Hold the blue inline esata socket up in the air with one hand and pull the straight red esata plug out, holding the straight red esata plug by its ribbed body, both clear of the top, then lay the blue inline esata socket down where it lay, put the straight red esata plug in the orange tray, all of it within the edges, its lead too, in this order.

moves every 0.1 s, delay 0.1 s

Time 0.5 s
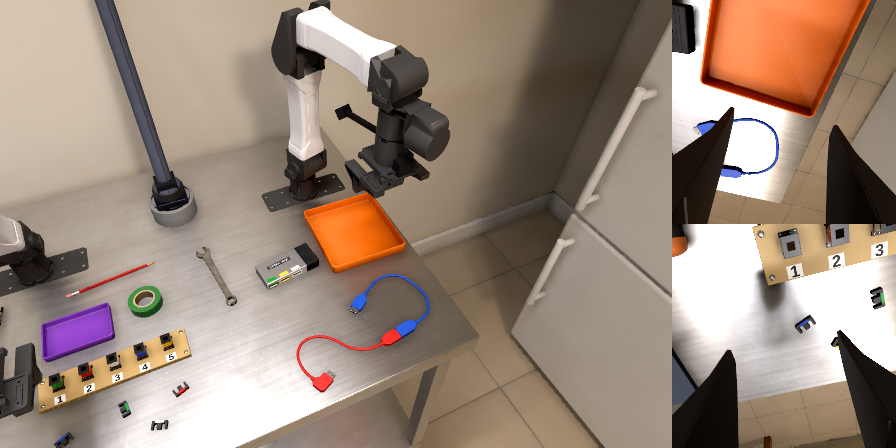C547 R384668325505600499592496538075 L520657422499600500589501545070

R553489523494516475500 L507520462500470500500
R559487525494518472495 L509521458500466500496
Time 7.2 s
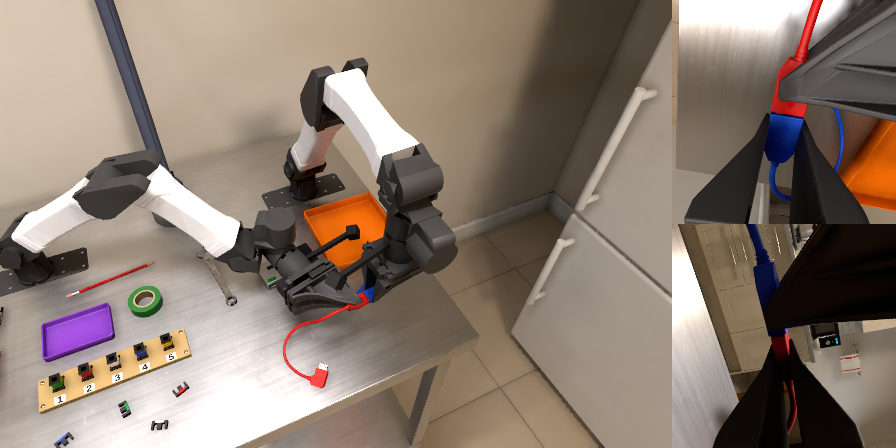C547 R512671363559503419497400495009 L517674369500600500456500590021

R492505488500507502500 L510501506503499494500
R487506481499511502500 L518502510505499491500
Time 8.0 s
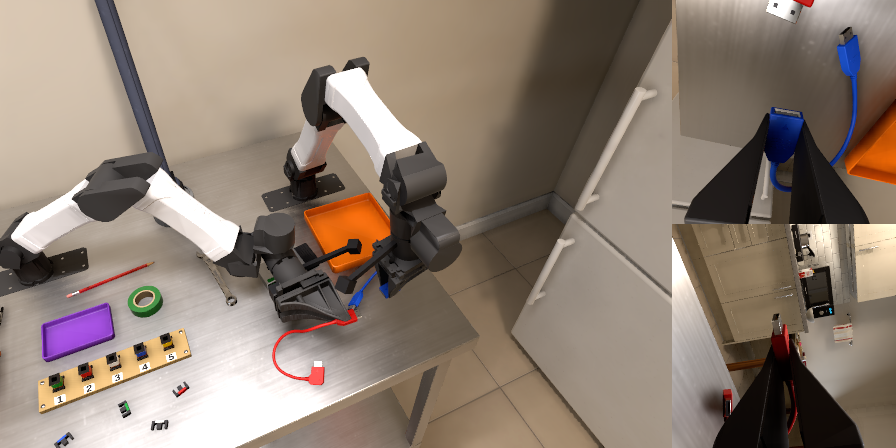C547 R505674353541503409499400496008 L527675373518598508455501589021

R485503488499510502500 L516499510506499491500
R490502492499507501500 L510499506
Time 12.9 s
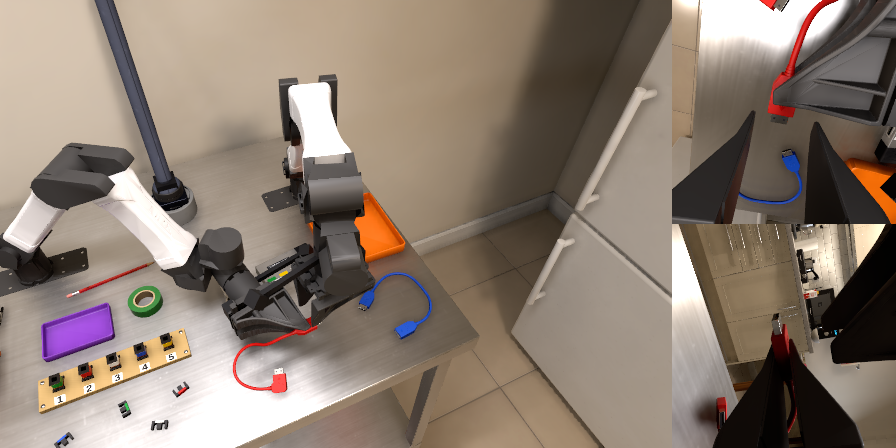C547 R490672351559503419498400495008 L489666354500600497456503590041

hold
L504503501501500500500
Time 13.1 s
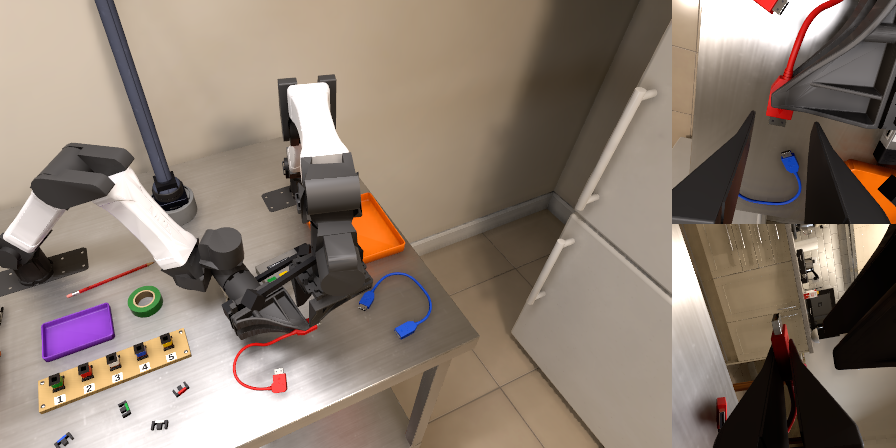C547 R490673351559503419498400495008 L489666354500600497456503590041

L507508501502500500497
L508515502
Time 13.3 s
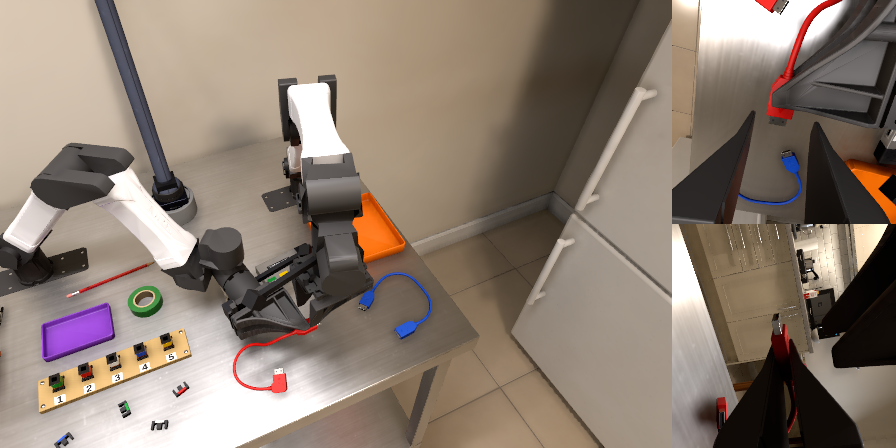C547 R490673351559503419498400495008 L489666354500600497456502590041

L506520502502500501500
L503520501
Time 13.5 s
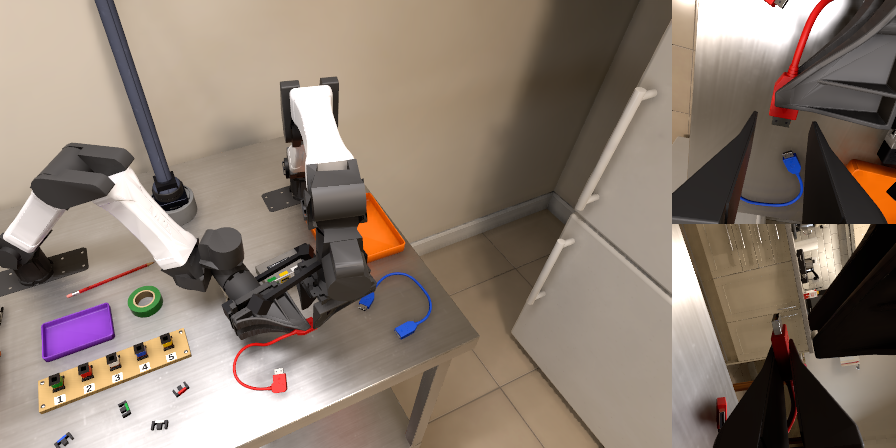C547 R490673351559503419498400495008 L491670354500600499456501590038

L501514500
L500509500
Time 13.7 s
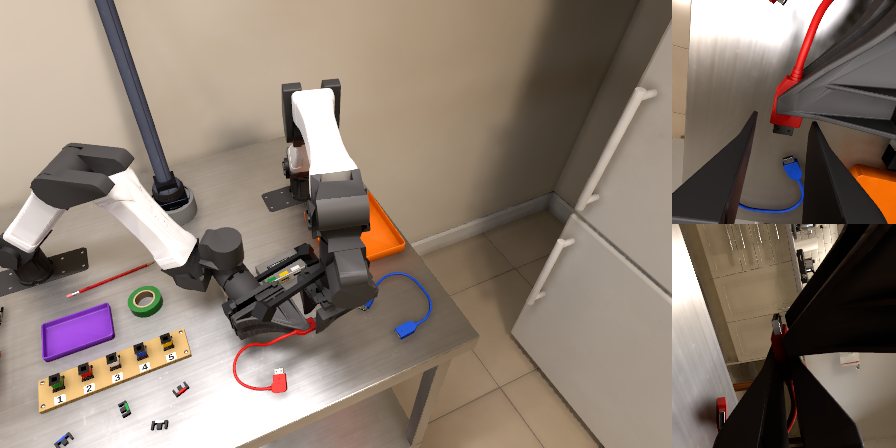C547 R490673351559503419498400495008 L491673354499600500456500590038

hold
hold
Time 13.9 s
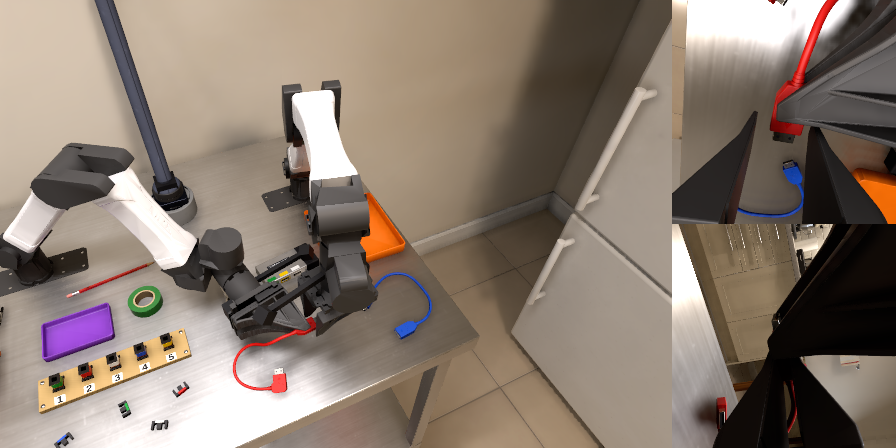C547 R490673351559503419498400495008 L491675354499600500456500590038

L500499500500501500462
hold
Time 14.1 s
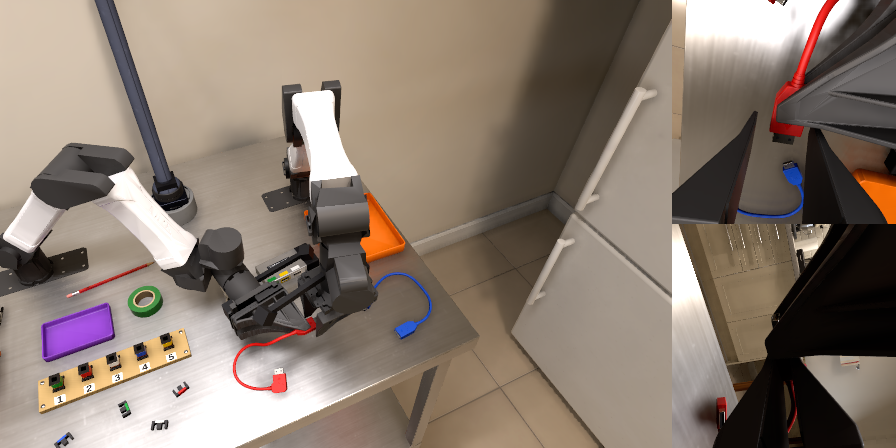C547 R490673351559503419498400495008 L491675355500600500456500590038

hold
hold
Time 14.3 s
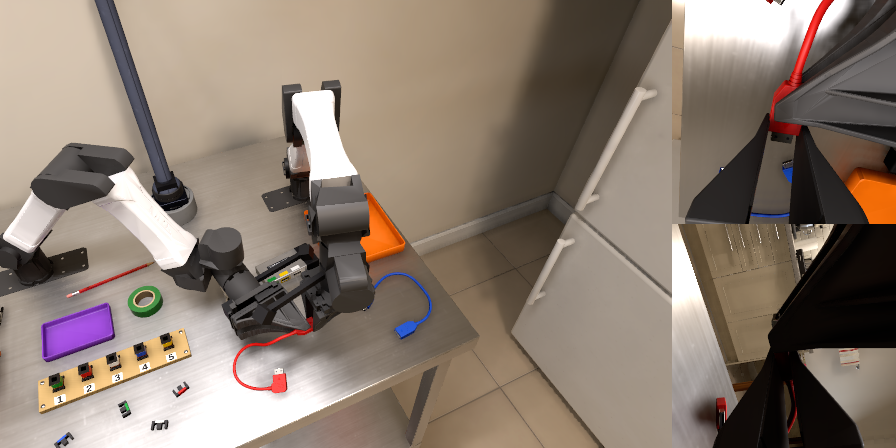C547 R490672351559503419498400495008 L491675355499600500457499590021

R500499500500500500522
hold
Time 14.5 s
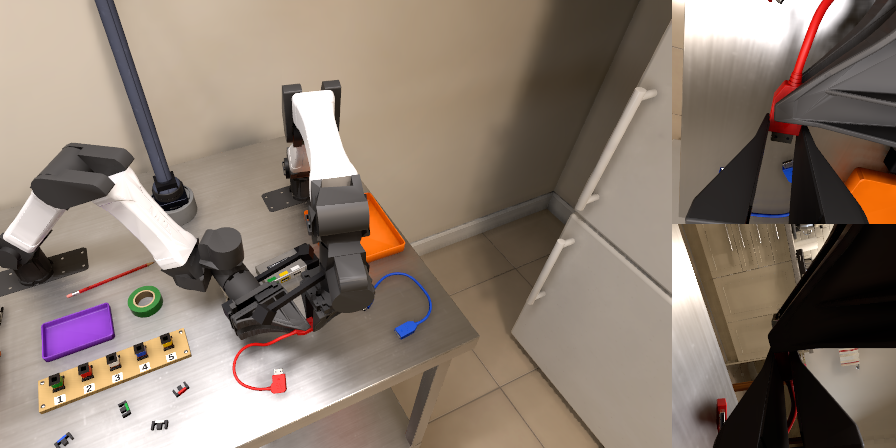C547 R490672351559503419498400495008 L491674355499600500457499590021

hold
hold
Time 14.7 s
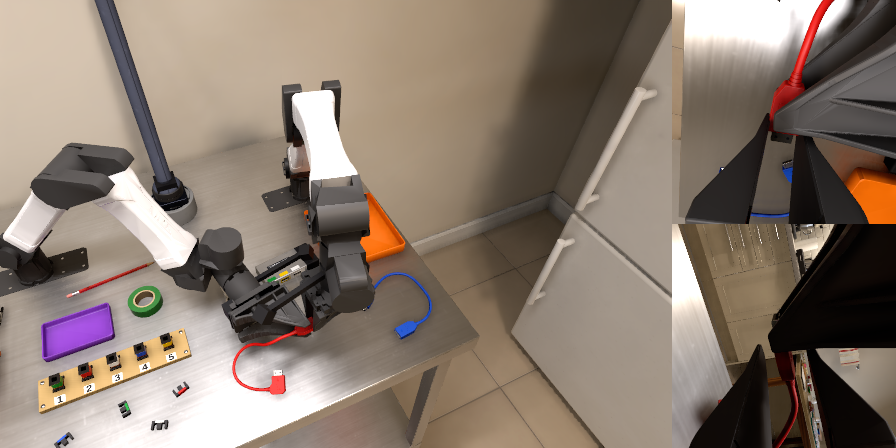C547 R490672351559503419498400495030 L491674355499600500457499590021

R499499501
R495498506
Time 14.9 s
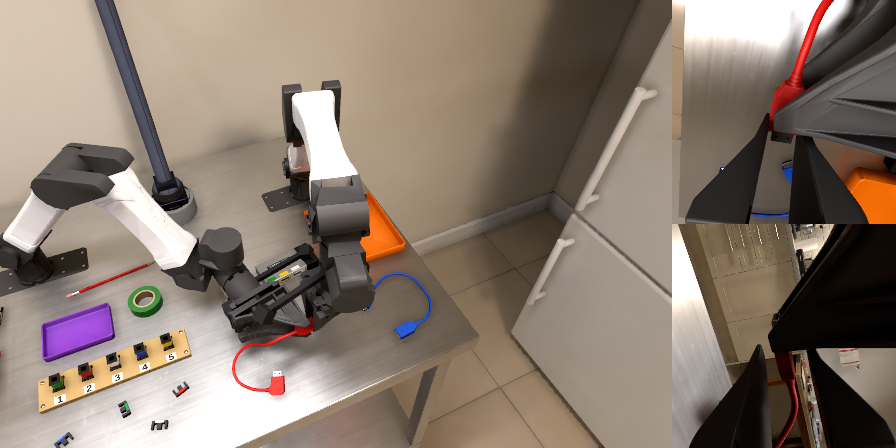C547 R490672351559503419498400495030 L491674355499600500457499590021

R489498513 L501498499
R478497524 L502491501499501498500
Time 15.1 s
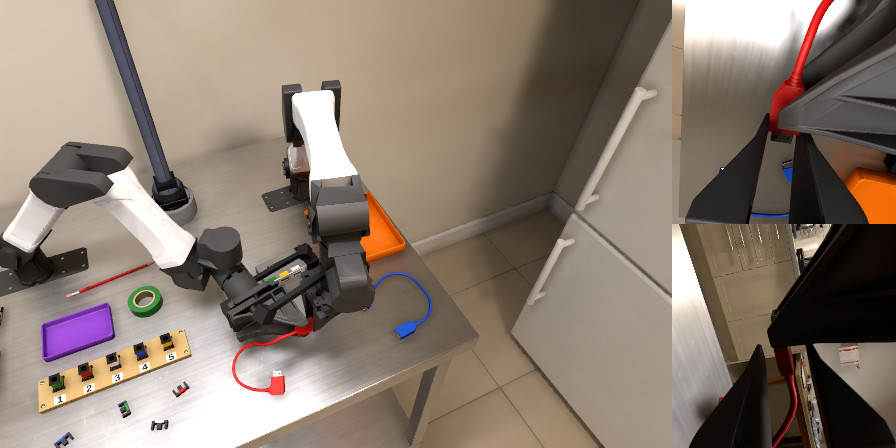C547 R489672353559503419498400495030 L491674355499600500457500590021

R467496532500500499503 L504481503497502496500
R455492522 L506465507495503492500
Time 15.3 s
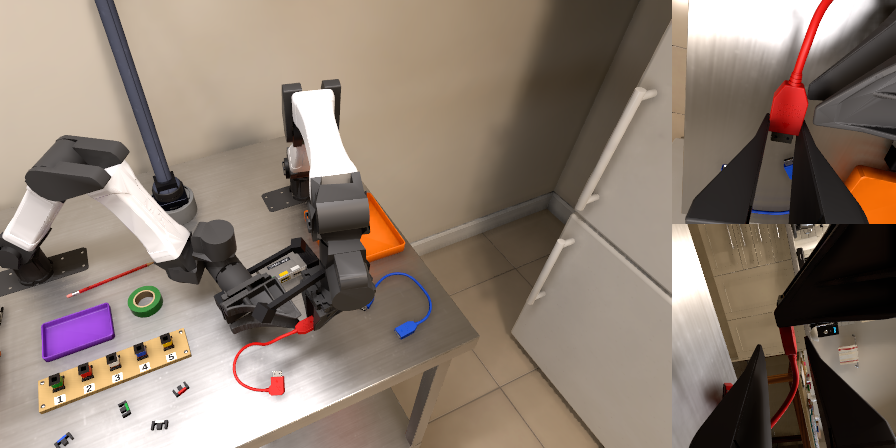C547 R485672358559503419499400495030 L492673355501600500457501590021

R447488504500500499506 L506450510492505490500
R443484488 L508441512489506488500
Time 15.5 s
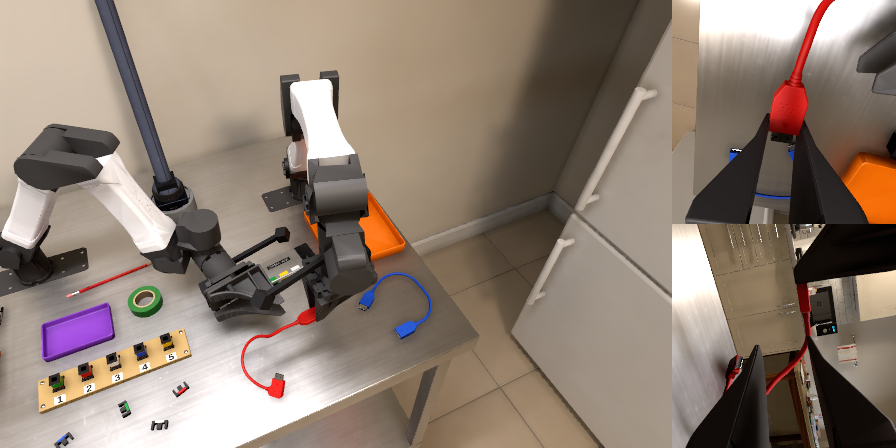C547 R476670361559503419498400495036 L493666356506600496459507591021

R443484478500500500503 L509440514486507487500
R444483475 L510441517486507486500
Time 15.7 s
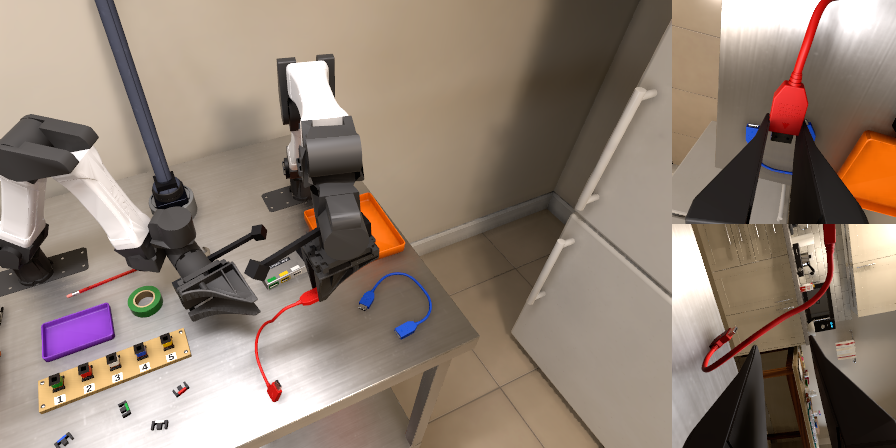C547 R465667359559503419498400495039 L494655358513598488464517592021

R448484476 L511443522487508485500
R460487482 L514449530489507485500
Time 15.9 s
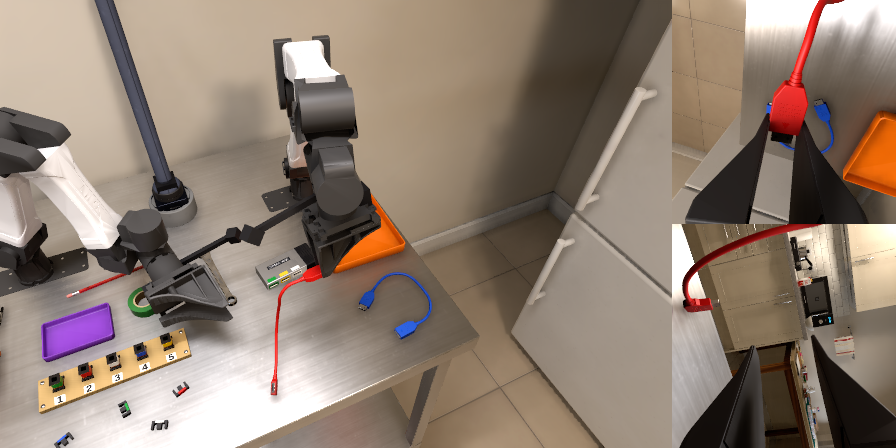C547 R455664354559503419498400495039 L496644362522595478470528591021

R472492488 L517454537491507486500
R485497494 L519463544495506488500
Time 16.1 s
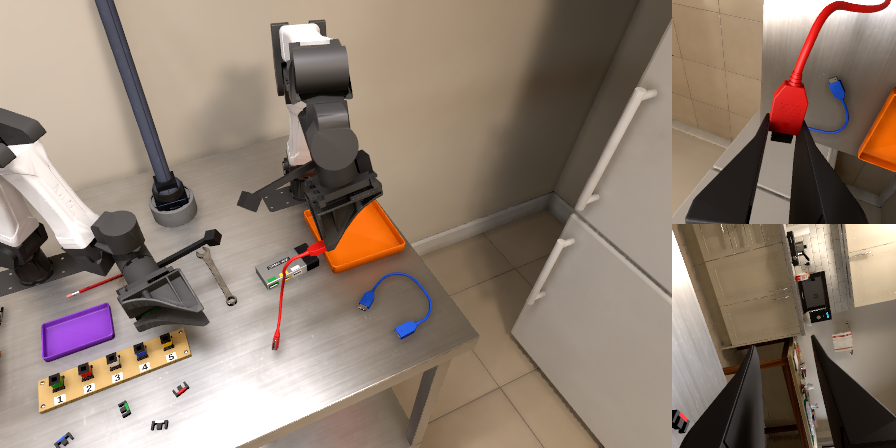C547 R448662351559503419498400495039 L499634367529591470477537590021

L521473547498504489500
L521484550501503491500
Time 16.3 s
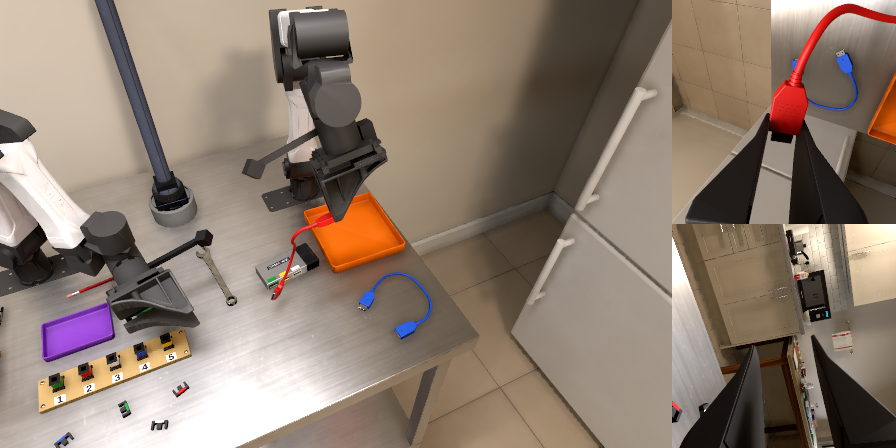C547 R445661350559502419497400495039 L503628376535588467484541590021

L522492550502502493500
L522497550503502494500
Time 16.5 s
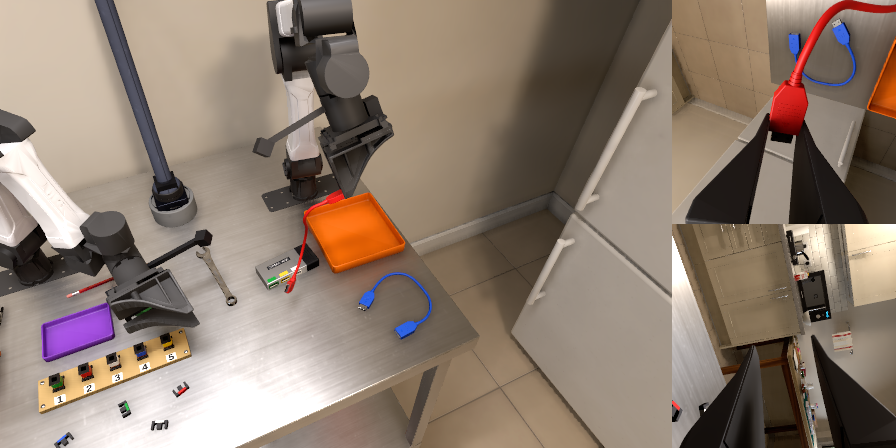C547 R445661350559502419498400495039 L507625385539586467488541590021

L523500551502502495500
L523501551500502494500
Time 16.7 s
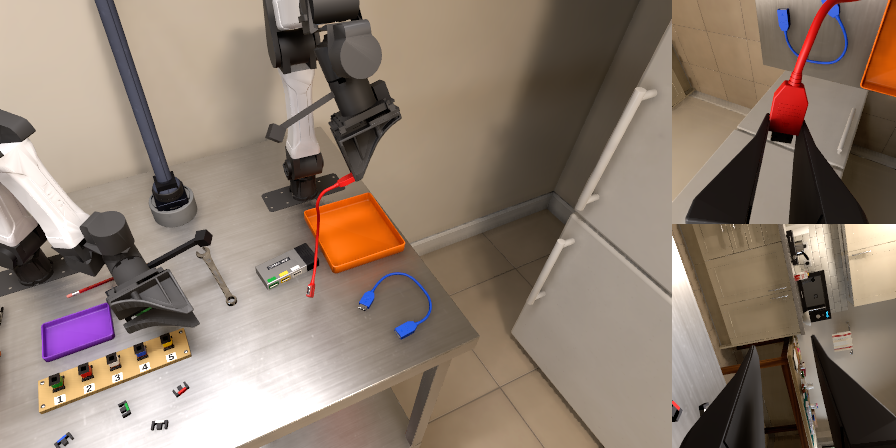C547 R445661350559502419498400495039 L512625394542585468490539591021

L523502551498503494500
L523502550497503494500
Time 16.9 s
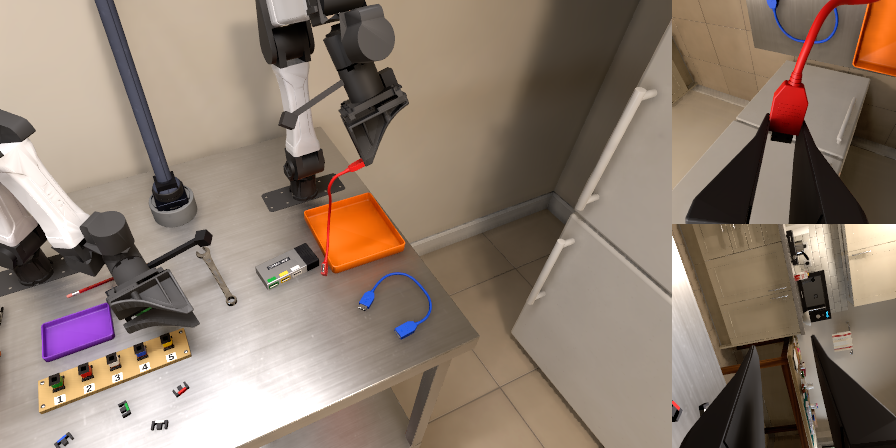C547 R445661350559502419497400495039 L516625404545583467493540591021

L523503550496504494500
L522505548496504494500
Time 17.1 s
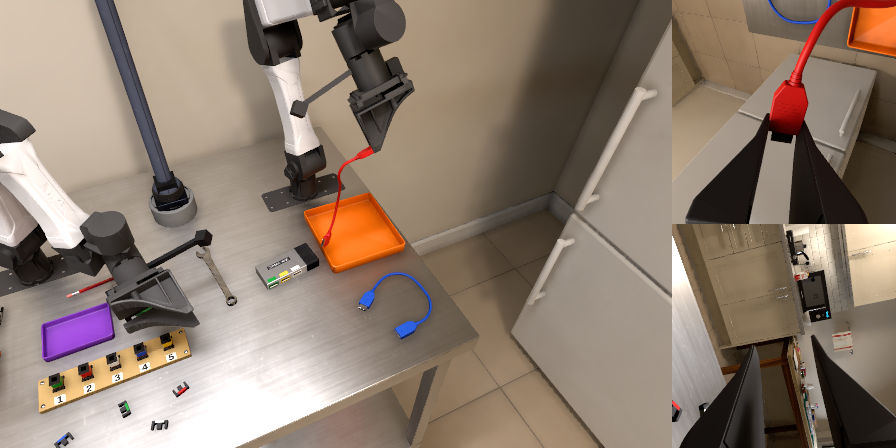C547 R445661350559502419498400495039 L521626414548581465496542591021

L519510544497503494500
L513521531498502496500
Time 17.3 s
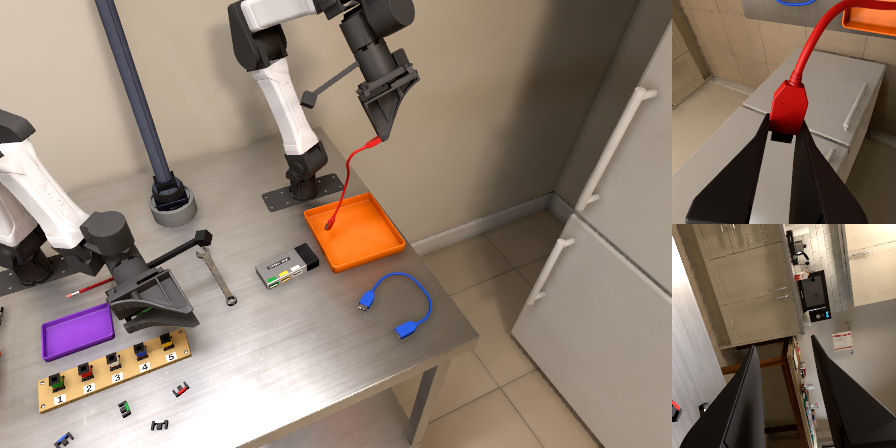C547 R445661350559502419498400495039 L525627423550578462500544590021

L507533515499500499500
L506542501502497505500
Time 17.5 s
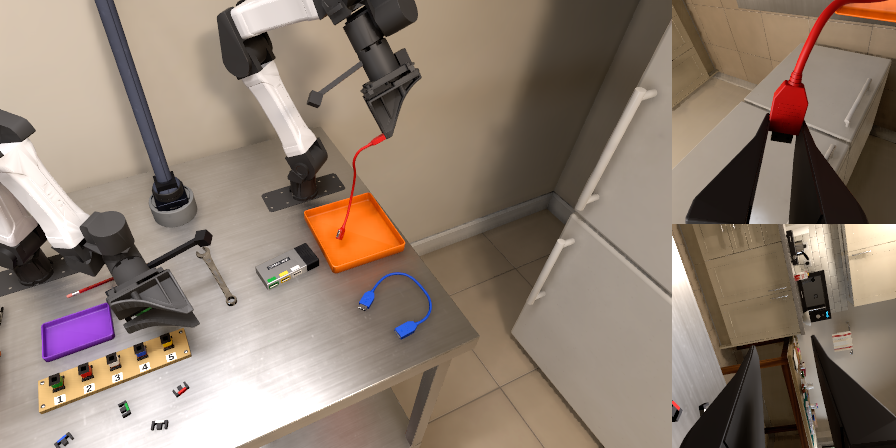C547 R445661350559502419498400495039 L527631428551577461502544590021

L508546494506494510500
L510548490509492514500
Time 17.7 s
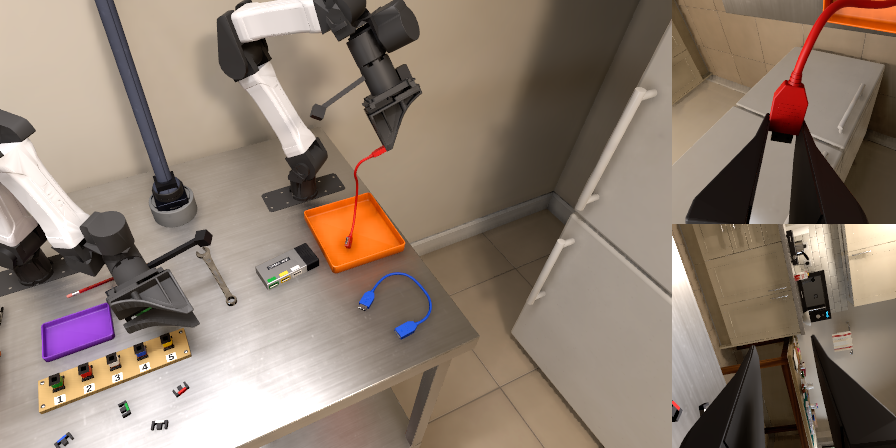C547 R445661350559502419498400495039 L529639428549579463498543590021

L509550488510491516500
L508550488510491516500
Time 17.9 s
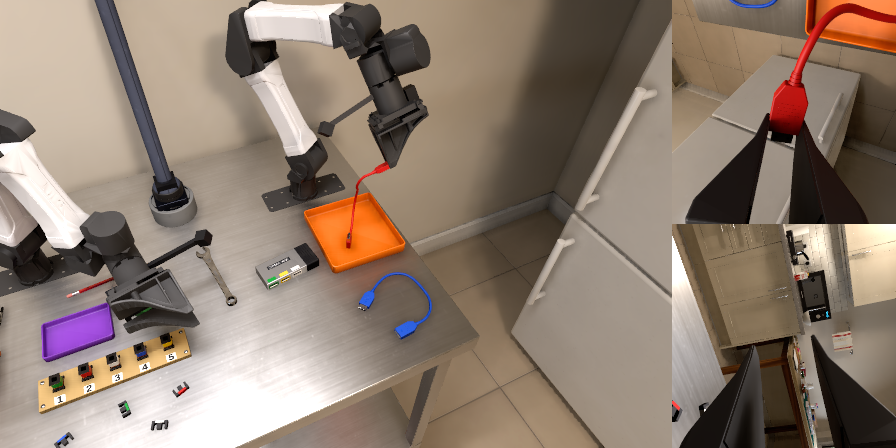C547 R445661350559502419498400495039 L530648426543586471490536593021

L508549488510491516500
L508548488510491516500
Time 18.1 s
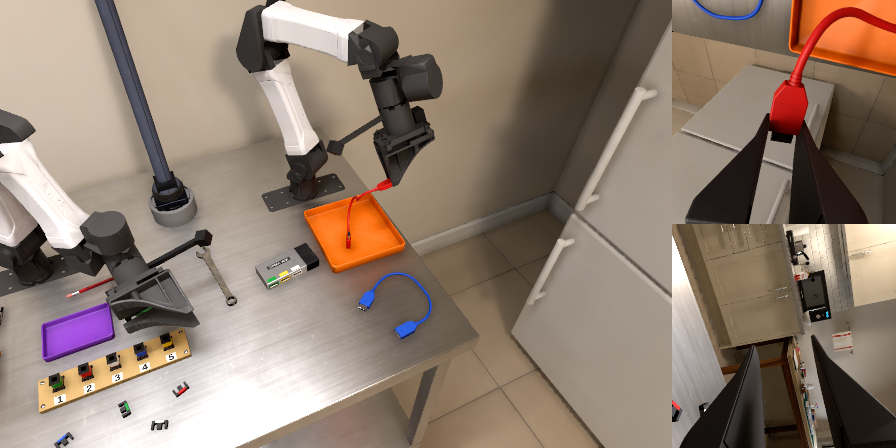C547 R445661350559502419498400495039 L532658424535591479481529594021

L508547488510491517500
L508548488510490517500
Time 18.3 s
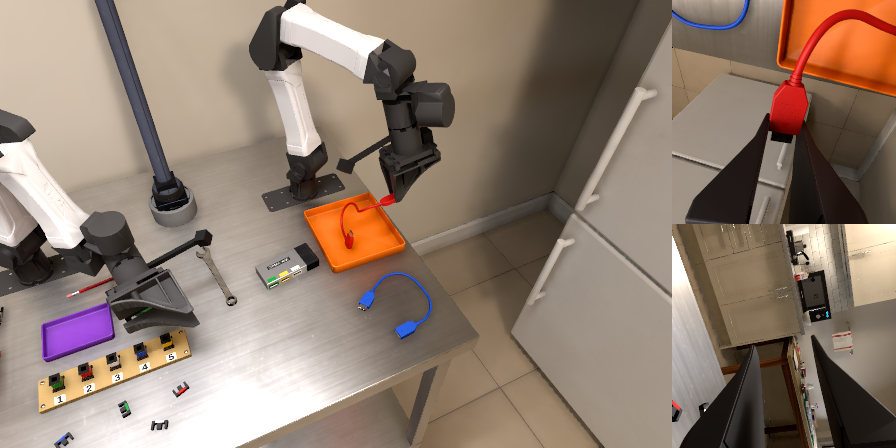C547 R445661350559502419498400495039 L534666421527596487473520594021

L507545489510491516500
L506538491508493512500
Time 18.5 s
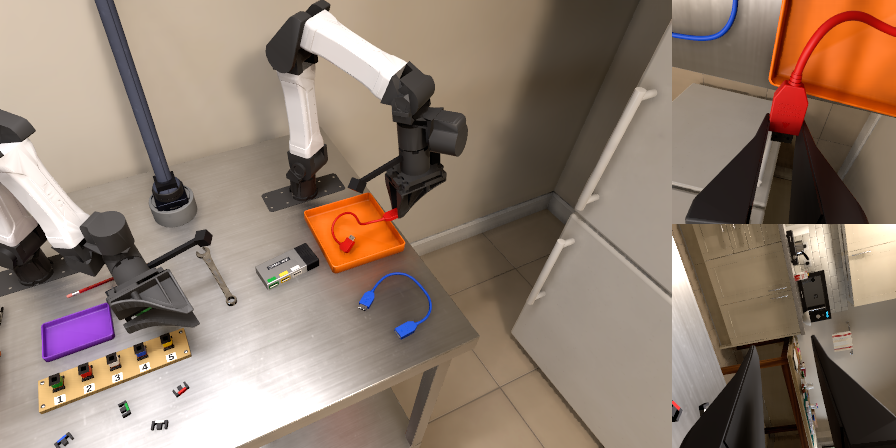C547 R445661350559502419498400495039 L535675419517598495465511593021

L504526494506495509500
L502514496
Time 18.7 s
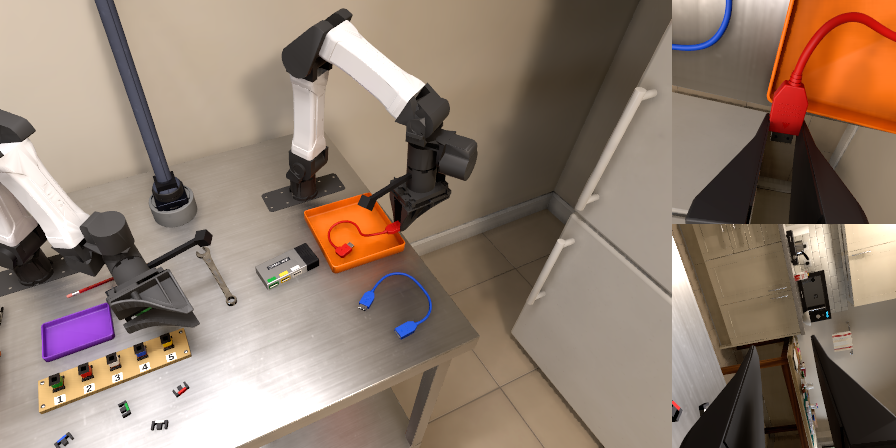C547 R445661350559503419498400495039 L536682417510600501461503592021

L500506498
hold
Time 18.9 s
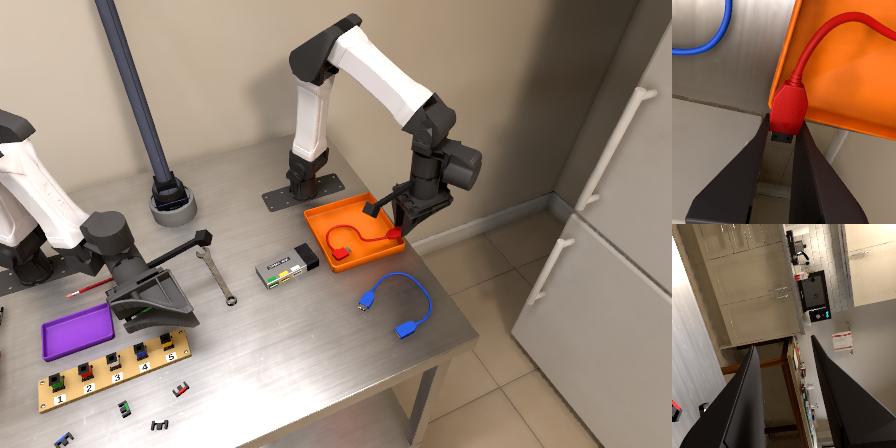C547 R445661350559503419498400495039 L536684417507600503460500592021

hold
hold
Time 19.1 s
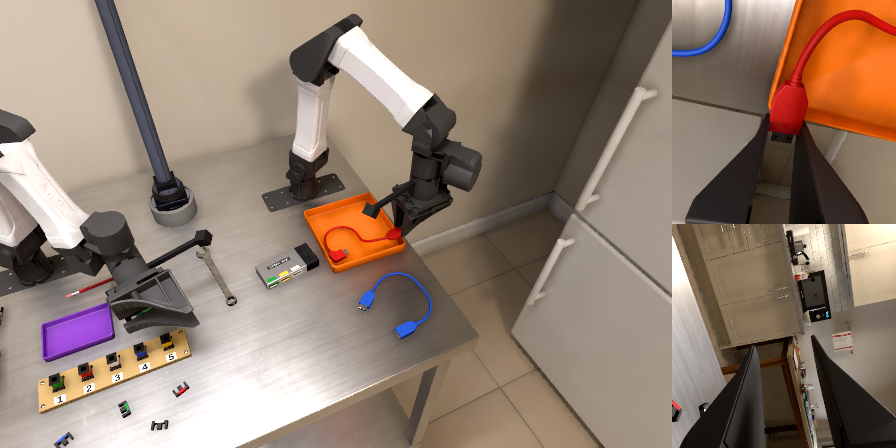C547 R445661350559503419498400495039 L536684417507600503460500591021

hold
hold
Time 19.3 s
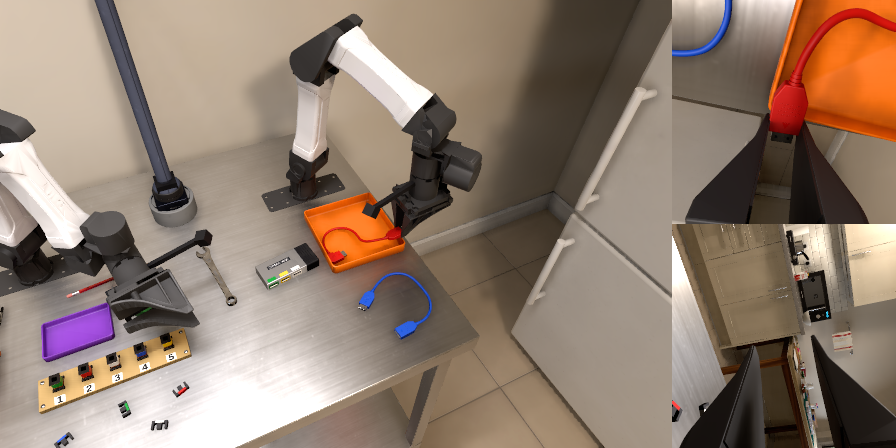C547 R445661350559503419498400495039 L536684417507600503460500592021

L496502502500502500500
L492505504500506500500
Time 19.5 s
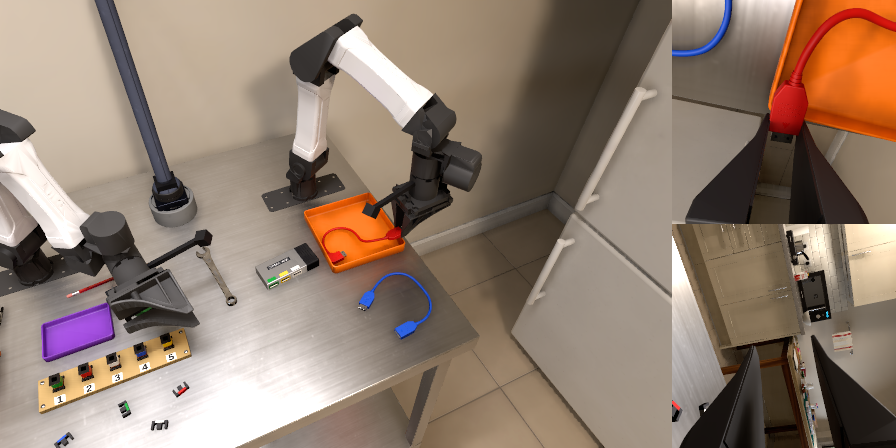C547 R445661350559503419498400495039 L536684417507600503460500592021

L486511506500512500500
L482516508500516500500
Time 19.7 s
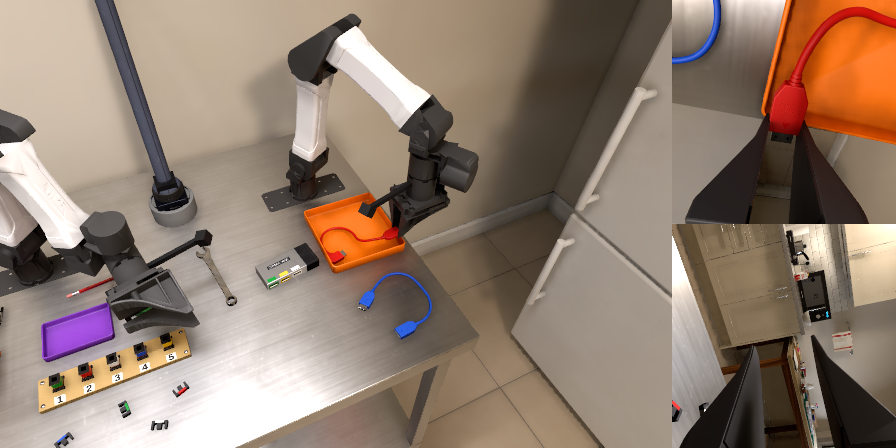C547 R445661350559503419498400495039 L534685418507600502464500593021

L483521507500518500500
L488522505500517500500
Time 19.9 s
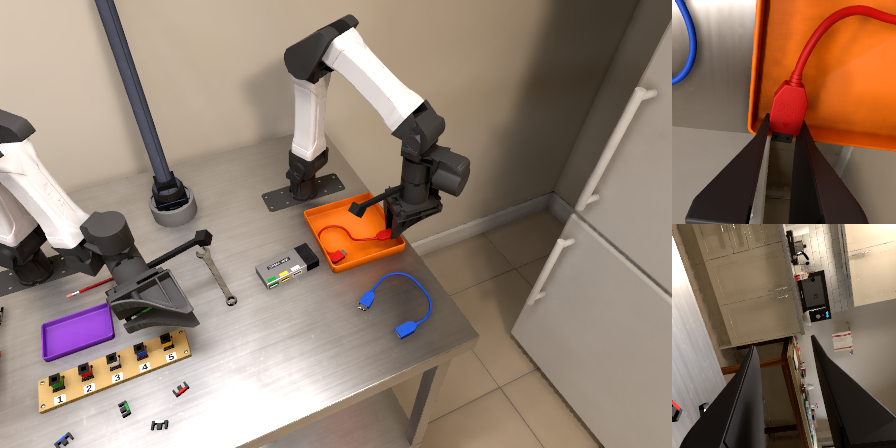C547 R445661350559503419498400495039 L531689419507600502475500597021

L493519503500514500500
L496513502500509500512
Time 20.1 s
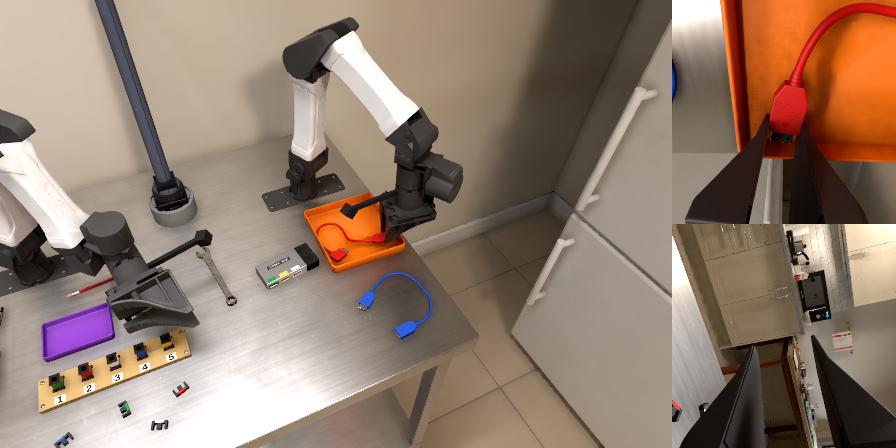C547 R445661350559503419498400495039 L529693420507600501485500599021

L498507502500505501500
L499503501
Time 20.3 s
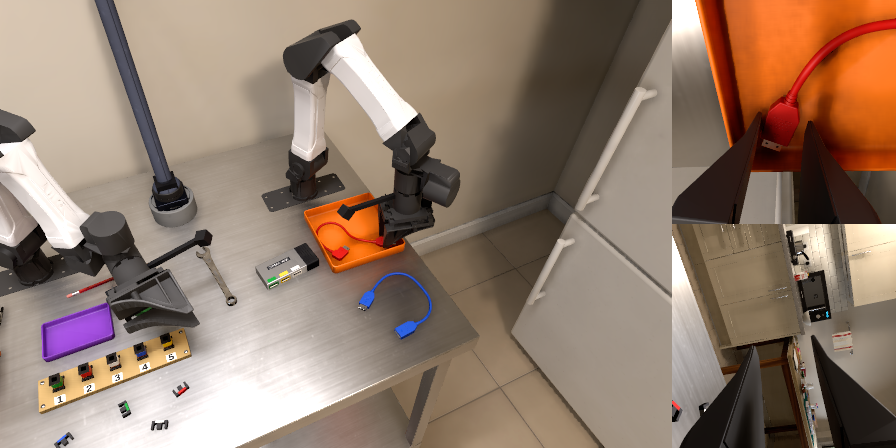C547 R445661350559503419498400495039 L529695421508600501490500599033

hold
L499499500
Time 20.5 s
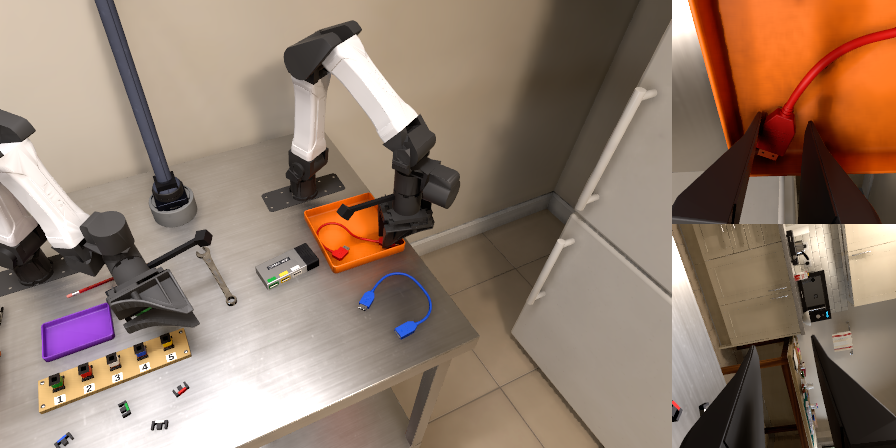C547 R445661350559503419498400495039 L529695421507600500491500600033

L498491500
L498480500500500500503
L500465499
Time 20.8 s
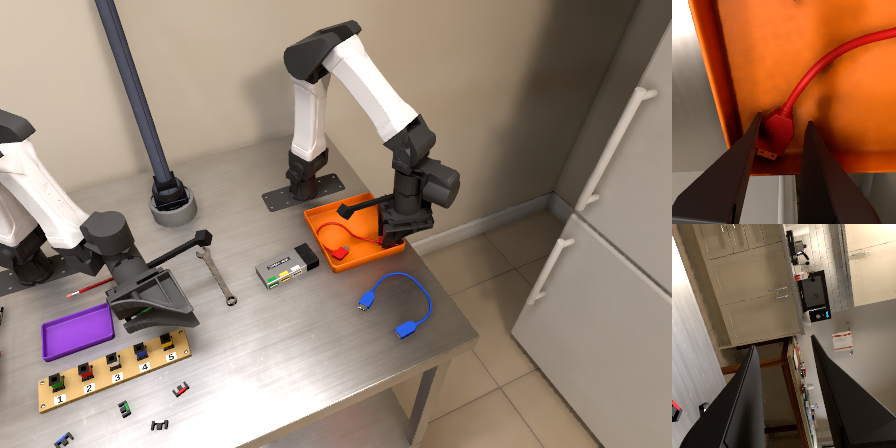C547 R445661350559503419498400495039 L528694421507600501491500600033

L502452497500500500508
L508444495
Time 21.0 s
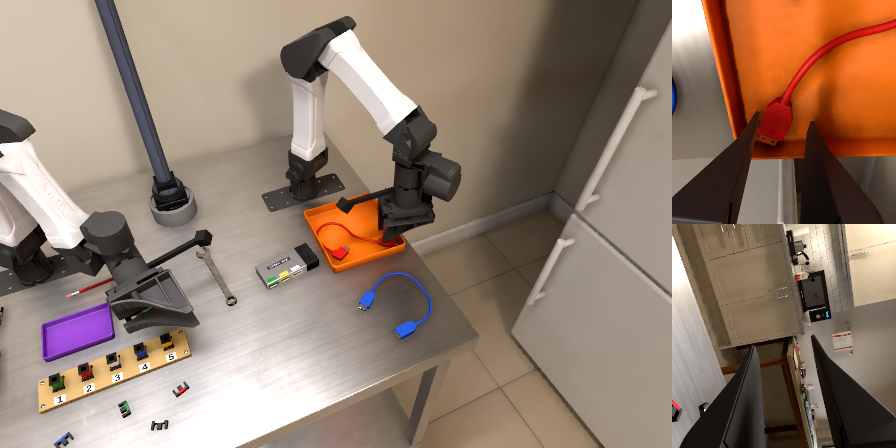C547 R445661350559503419498400495039 L528689421507600501491500600036

L512442493500500500503
L512450492
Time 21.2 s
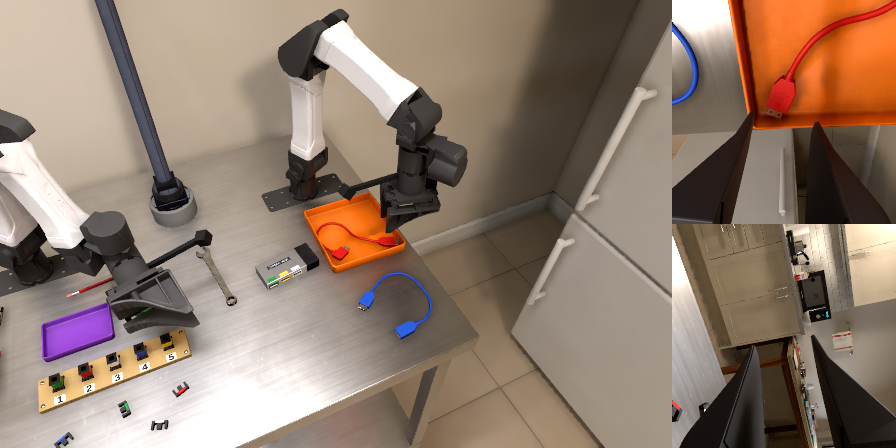C547 R445661350559503419498400495039 L530679420507600501491500600042

L509462493
L505478496
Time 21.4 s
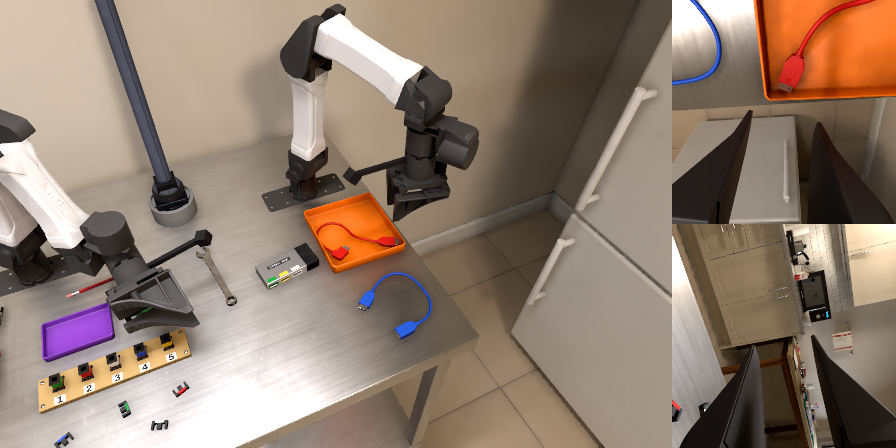C547 R445661350559503419498400495039 L532669418507600500491500600045

hold
hold
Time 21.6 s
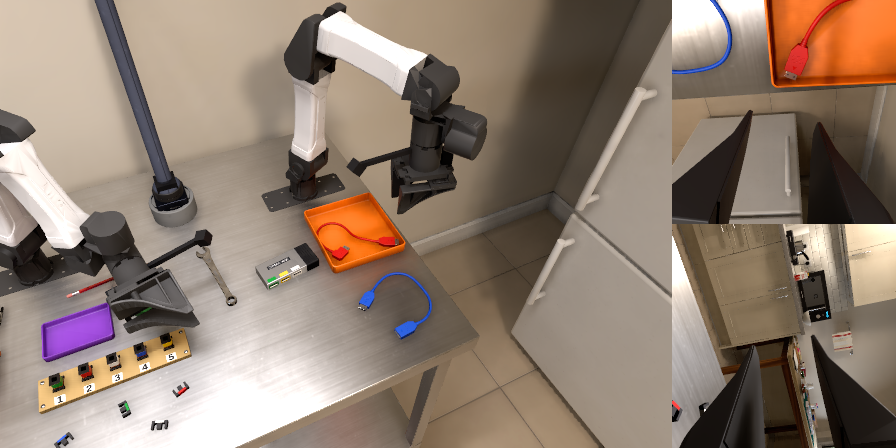C547 R445661350559503419498400495039 L533664417507600500491500600045

hold
hold
